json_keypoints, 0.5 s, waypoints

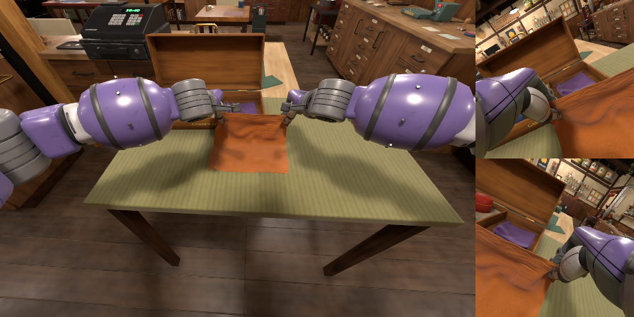R 670 -123 98, 29 15 -95, 96 -2 29, 0, tips 12 39 125, 23 46 124, 6 50 125, -10 43 55. L 660 75 99, 30 -13 -94, -95 -8 -29, 0, tips 15 -39 125, 24 -48 125, 6 -47 125, -10 -43 55. Base. Head 3 48. Camera 184 4 442, 67 3 -74, 5 -100 0
{"right": {"points": [635.4, -141.6, 211.8, 660.1, -123.3, 95.4, 679.3, -123.7, 101.1], "thumb": [12.5, 39.0, 125.0], "index": [23.3, 46.1, 124.3], "middle": [6.3, 49.9, 125.4], "ring": [-10.1, 42.8, 55.4]}, "left": {"points": [624.2, 91.0, 212.5, 650.7, 74.3, 96.2, 669.8, 75.9, 102.1], "thumb": [15.3, -39.1, 125.0], "index": [23.9, -48.5, 125.2], "middle": [5.6, -47.0, 125.3], "ring": [-10.4, -42.9, 55.5]}, "base": [0.0, 0.0, 0.000], "head": [0.046, 0.837]}

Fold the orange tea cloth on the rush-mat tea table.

{"right": {"points": [558.4, -120.5, 187.4, 594.8, -114.4, 72.8, 612.8, -119.2, 80.0], "thumb": [16.4, 57.2, 118.5], "index": [21.3, 40.8, 122.4], "middle": [5.7, 42.3, 121.6], "ring": [-10.1, 42.6, 55.7]}, "left": {"points": [555.4, 90.9, 187.2, 590.9, 80.5, 72.6, 609.4, 83.3, 79.8], "thumb": [16.2, -56.4, 118.7], "index": [21.7, -41.3, 122.5], "middle": [5.3, -40.0, 121.8], "ring": [-10.7, -42.1, 56.2]}, "base": [0.2, -0.1, 0.000]}
